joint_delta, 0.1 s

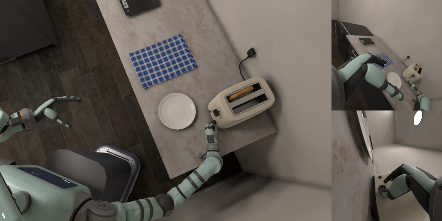R joints 15 41 21 65 121 -55 -94, 548 -534 45, 77 -9 -64, 54 63 56, 11, tips 12 23 104, 13 56 106, 6 38 53. L joints 103 58 -50 140 -140 88 -40, 333 -36 424, 14 -92 -35, -93 -25 27, 81, tips 13 10 103, 18 -89 104, 3 -89 105. Torso joints 321. Camera 314 -378 1114, 20 8 -98, 37 -93 0

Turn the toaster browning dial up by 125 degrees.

R468534460582427550578506t500495500i500505500m500499504 L498501500500500499499500
